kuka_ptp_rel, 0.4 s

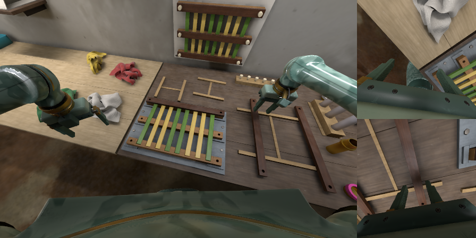R joints 62 65 -59 98 111 -109 -101, 474 -401 78, 0 1 -100, 27 96 1, 46. L joints 66 74 -62 129 118 -113 113, 376 323 128, 0 0 -100, 39 -92 0, 110. Torso joints 297. Base. Camera 152 -2 519, 54 -2 -84, -3 -100 0

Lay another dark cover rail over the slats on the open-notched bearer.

R: PTP_REL {A1 -2.35, A2 -0.85, A3 -0.01, A4 -1.10, A5 -2.97, A6 2.96, A7 -1.80}
